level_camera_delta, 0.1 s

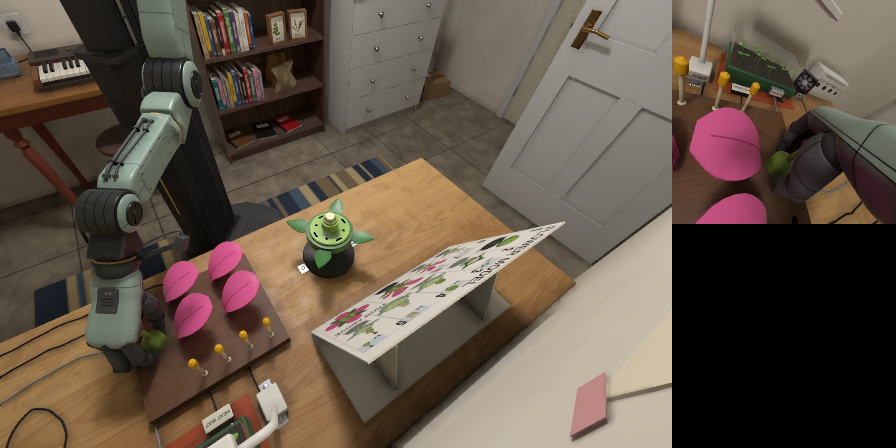R -329 608 193, 0 100 0, -4 0 -100, 35, tips 20 28 149, 30 83 150, 8 83 150, -13 48 79. Base. Camera 1470, 3 78 63, 100 -4 0

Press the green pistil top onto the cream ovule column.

R500500500500500500495t500502500i500497500m500496500r500500500 B500500500
